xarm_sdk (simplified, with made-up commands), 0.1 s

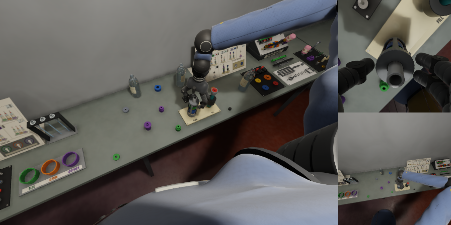R 590 -359 151, 0 0 -100, -77 -63 0, 63, tips 0 -43 177, 15 42 178, -15 42 178. Base. Head -21 57. Camera 122 -33 884, 51 -19 -84, -36 -93 0
arm.set_servo_cartesian([589.9, -359.4, 150.6, 179.9, 0.2, -50.6])
arm.set_gripper_position(351)
arm.move_thumb(0.0, -43.4, 176.5)
arm.move_index(15.2, 41.8, 177.8)
arm.move_middle(-15.2, 42.2, 177.9)
base.move(0.0, 0.0, 0.0)
head.move(-20.8, 56.7)

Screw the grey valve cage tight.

arm.set_servo_cartesian([590.0, -359.9, 150.8, 179.9, 0.3, -27.2])
arm.set_gripper_position(354)
arm.move_thumb(0.0, -43.1, 176.6)
arm.move_index(15.2, 41.4, 177.8)
arm.move_middle(-15.2, 42.8, 177.9)
base.move(0.1, 0.0, 0.0)
head.move(-20.6, 56.7)
